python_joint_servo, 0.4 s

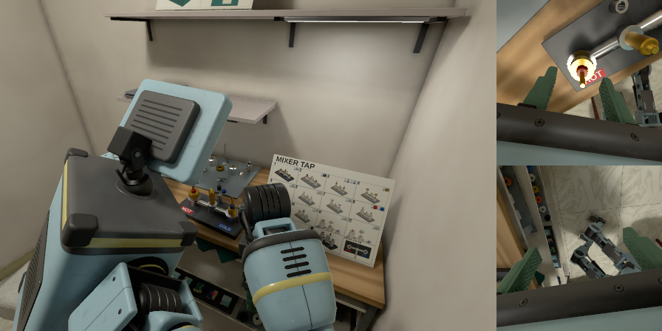R joints 158 72 -84 135 -52 109 -59, 299 -302 218, 0 0 -100, -77 -63 0, 110. L joints 134 61 -76 131 -69 104 -123, 368 252 152, 1 0 -100, -30 -96 0, 57. Torso joints 335. Base. Camera 99 -544 687, 48 72 -51, 83 -55 1
right.servo_j([2.766, 1.258, -1.470, 2.349, -0.905, 1.908, -1.037])
right.gripper.move(0.110)
left.servo_j([2.346, 1.059, -1.329, 2.291, -1.204, 1.816, -2.151])
left.gripper.move(0.057)
torso.move(0.335)
base.move(0.000, 0.000, 0.000)

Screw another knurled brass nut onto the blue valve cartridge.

left.servo_j([2.246, 1.116, -1.399, 2.125, -1.381, 1.779, -1.926])
